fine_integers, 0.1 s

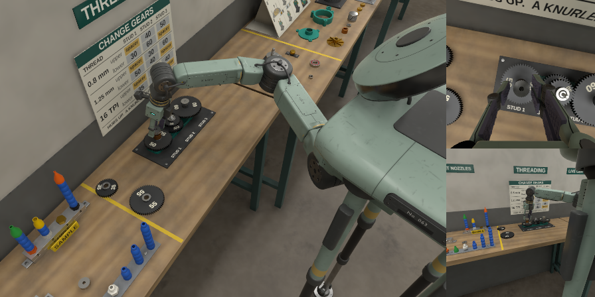R 793 217 96, 23 12 -97, 45 -89 0, 41. Base. Camera -24 648 1015, 48 -44 -76, -68 -73 0
79266,21692,9568,-29738,-7139,-3972,4136,0,0,0

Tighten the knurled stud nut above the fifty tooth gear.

79271,21551,9368,-30265,-7133,-2064,4133,-20,12,-2
